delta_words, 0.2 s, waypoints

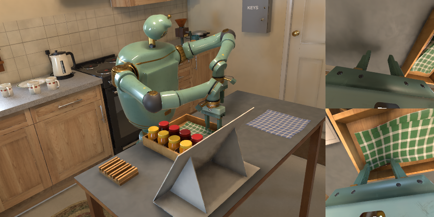R 191 657 1206, 0 100 1, -69 0 72, 58. L 256 617 1417, 1 100 0, -72 0 -69, 49. Base. Camera 716, -4 40 91, 100 9 0

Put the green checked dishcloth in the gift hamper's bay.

R left 2 down 7 tipaway 0 L right 0 B500500500
